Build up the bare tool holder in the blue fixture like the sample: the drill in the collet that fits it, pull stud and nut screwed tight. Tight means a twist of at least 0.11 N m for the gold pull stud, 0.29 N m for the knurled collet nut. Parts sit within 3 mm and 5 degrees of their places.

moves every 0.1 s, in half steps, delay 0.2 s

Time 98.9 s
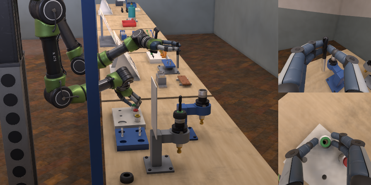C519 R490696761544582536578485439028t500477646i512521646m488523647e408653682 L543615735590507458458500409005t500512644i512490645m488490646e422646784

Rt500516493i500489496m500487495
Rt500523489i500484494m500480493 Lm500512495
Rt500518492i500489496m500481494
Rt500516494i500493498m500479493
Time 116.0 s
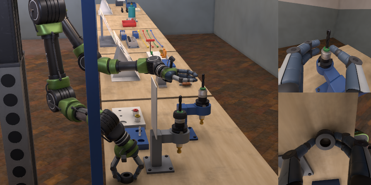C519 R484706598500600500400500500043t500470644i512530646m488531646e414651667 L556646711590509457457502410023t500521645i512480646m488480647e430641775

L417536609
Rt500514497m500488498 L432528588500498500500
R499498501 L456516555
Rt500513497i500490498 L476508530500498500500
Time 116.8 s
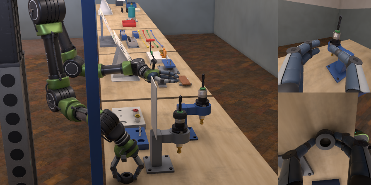C519 R484706598500600500400500500044t500470645i512530646m488531646e414651667 L540653732590509458457502410023t500521645i512480646m488480647e411649784

Rm500489498
R497496503
R497480503
R496462504
R489434517499500499500
R482414535
R472402568496498499500 L497498503
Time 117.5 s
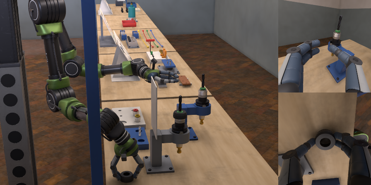C519 R484702599500600500400500500044t500470645i512530646m488531646e414652667 L540653732590509458457502410023t500521645i512480646m488480647e411649784

R468396598494496497500
R469402627491494494500
R481408644490492490500
R496416654489488489500
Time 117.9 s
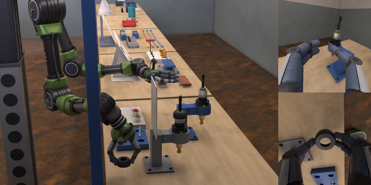C519 R480686612502600497400502499044t500470645i512530646m488531646e407653677 L540653732590509458457502410023t500521645i512480646m488480647e411649784

R512422658489486486500
R530426657487482484500
R547430654487478482500
R564432648487474482500
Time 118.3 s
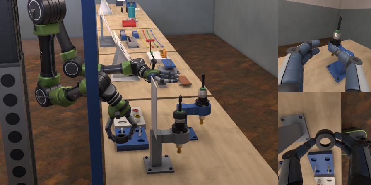C519 R481674636509599490401508492044t500470645i512530646m488531646e394652687 L540653732590509458457502410023t500521645i512480646m488480647e411649784

R577432641490470482500
R591434633493466482500
R601432625494462483500
R612432617496458484500
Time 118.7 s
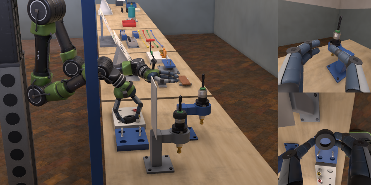C519 R490665655518597486404515478044t500470645i512530646m488531646e390652683 L540653732590509458457502410023t500521645i512480646m488480647e411649784

R619432610497454486500
R628430601500450492500
R632428594500444494500
R638426586501440499500
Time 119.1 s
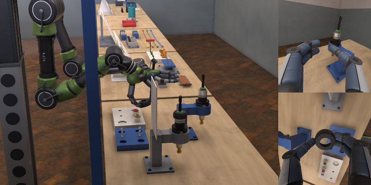C519 R507655674529595488412521457044t500470645i512530646m488531646e407653679 L540653732590509458457502410023t500521645i512480646m488480647e411649784

R640424577501434504500
R646422569501428510500
R649420560499422516500
R650420550496418521500
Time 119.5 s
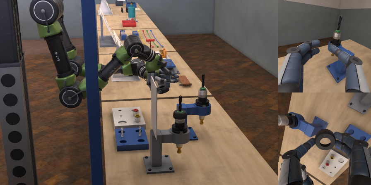C519 R529644688530595498430521431044t500470645i512530646m488531646e436647678 L540653732590509458457502410023t500521645i512480646m488480647e411649784

R647422545493414524500
R637428535490414527500
R622438528487418527500
R599470519485428524500
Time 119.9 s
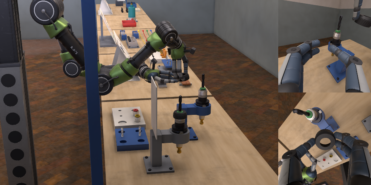C519 R552633696517598506464512407044t500470645i512530646m488531646e469627678 L540653732590509458457502410023t500521645i512480646m488480647e411649784

R575508512485440521500
R545560508489458514500
R521598504
R504608501
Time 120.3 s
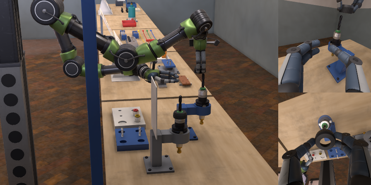C519 R568630699502600501501501400044t500470645i512530646m488531646e487604680 L540653732590509458457502410023t500521645i512480646m488480647e411649784

R497596500
R496564499
hold
hold
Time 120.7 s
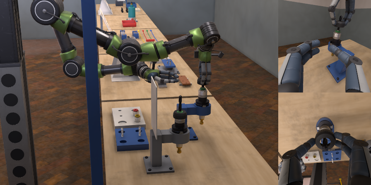C519 R570646700499600500508500400044t500470645i512530646m488531646e486606681 L540653732590509458457502410023t500521645i512480646m488480647e411649784

hold
hold
hold
R497498503
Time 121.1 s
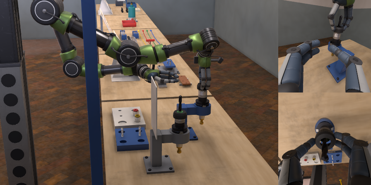C519 R570649699500600500508500400044t500470645i512530646m488531646e485607681 L540653732590509458457502410023t500521645i512480646m488480647e411649784

R497504503
R497508503
R497510503
R497512503
R497512503
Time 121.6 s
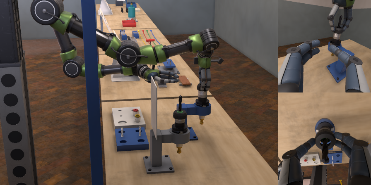C519 R570651700500600500508500400044t500470645i512530646m488531646e485607681 L540653732590509458457502410023t500521645i512480646m488480647e411649784

R496512501
R496508501
hold
R496496501
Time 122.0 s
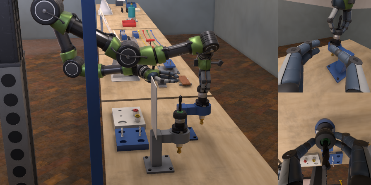C519 R570653700500600500508500400044t500470645i512530646m488531646e485607681 L540653732590509458457502410023t500521645i512480646m488480647e411649784

hold
hold
hold
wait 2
R497498503500536500500
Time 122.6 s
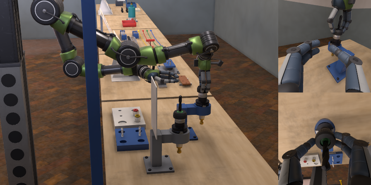C519 R570653700500600500508500400044t500470645i512530646m488531646e485607681 L540653732590509458457502410023t500521645i512480646m488480647e411649784

R497498503500570500500
R497498503500600500500
R497496503501610499500
R499496501501616499500
